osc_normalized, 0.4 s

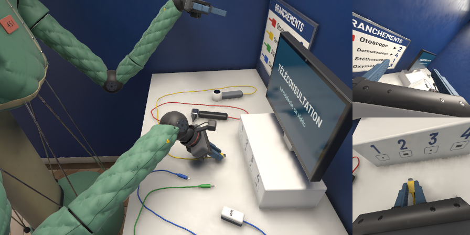R 721 -393 35, 68 -10 -73, -15 -99 0, 17. L 863 24 380, 49 -87 -7, -81 -48 33, 110. Camera 483 -871 635, 16 76 -63, 97 -25 -6

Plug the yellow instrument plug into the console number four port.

[0.012, -0.466, 0.116, 0.003, 0.003, -0.096, 1.00, 0.000, -0.002, 0.000, 0.000, 0.000, 0.000, -1.00]
